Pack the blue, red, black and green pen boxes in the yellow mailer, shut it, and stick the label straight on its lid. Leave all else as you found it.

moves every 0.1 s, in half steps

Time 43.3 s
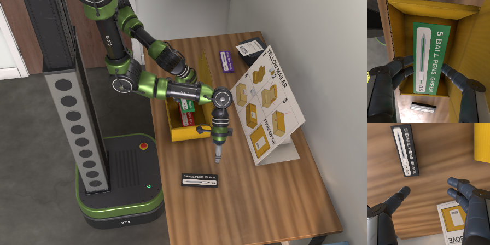C551 R533827478500600500505500600071t500455646i512543647m488543647e449754506 L503830548500600500599500515049t500531645i512465647m488465647e428754609

L505508478
hold
hold
hold
L499504503
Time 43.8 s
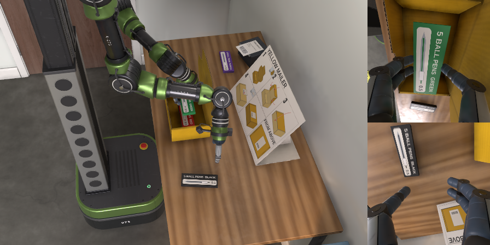C551 R532827478500600500505500600071t500455646i512543647m488543647e449754506 L503830546500600500599500515049t500531645i512465647m488465647e430754606

L499512503
L497526502
L497538502
L497550502
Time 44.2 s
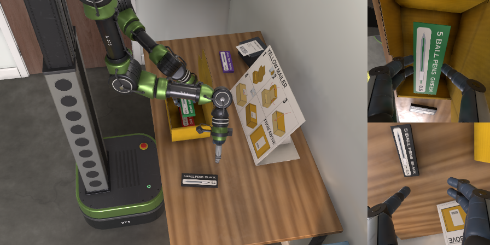C551 R532827478500600500505500600071t500455646i512543647m488543647e449754506 L503834546500600500599500515049t500531645i512465647m488465647e431754605

L499556503
L498556504
L497552502
L497542502
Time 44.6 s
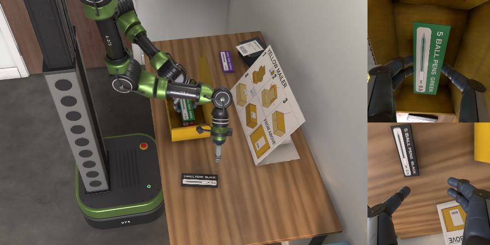C551 R532827478500600500505500600071t500455646i512543647m488543647e449754506 L503843546500600500599500515049t500531645i512465647m488465647e433753603

L498532501t500493499i500507499m500507499
L497522502t500498500i500502500m500502500
L498514501t500501500i500499500m500499500
Lt500502500i500498500m500498500
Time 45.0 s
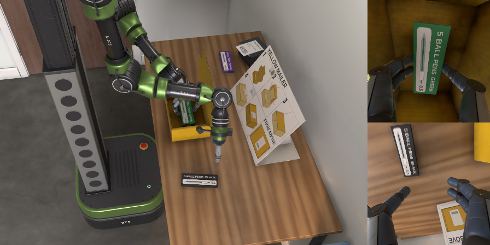C551 R532827478500600500505500600071t500455646i512543647m488543647e449754506 L503849546500600500599500515051t500533645i512465647m488465647e435753601

Lt500503500i500497500m500497500
Lt500504500i500496500m500496500
Lt500507500i500495500m500495500
Li500497500m500497500
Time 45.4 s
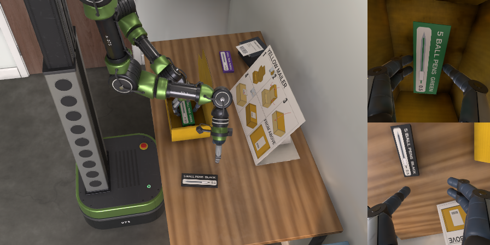C551 R532827478500600500505500600071t500455646i512543647m488543647e449754506 L503849546500600500599500515060t500537645i512461647m488461647e435753601

hold
L498494501
L497484502
L497464502
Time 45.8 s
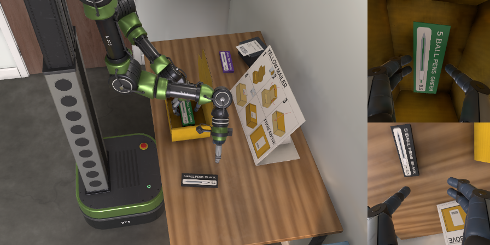C551 R532827478500600500505500600071t500455646i512543647m488543647e449754506 L503849546500600500599500515064t500541645i512460647m488460647e435753601

L498440501
L495422508497496502500m500501500
L490410518493488504500
L482408539486472511500t500497500i500502500m500502500
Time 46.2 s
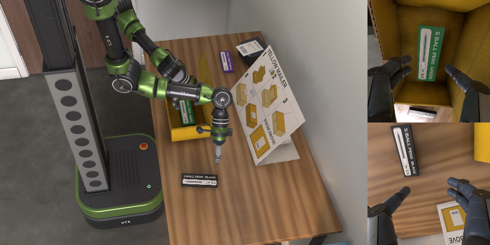C551 R532827478500600500505500600071t500455646i512543647m488543647e449754506 L503837547500600498598501517064t500541645i512460647m488460647e430754606

L475416562475456517500t500494500i500505500m500505500
L469428587466438525500t500499500i500501500m500501500
L467440604457424533500t500495500i500504500m500505500
L472448615454414540500t500499500i500501500m500501500
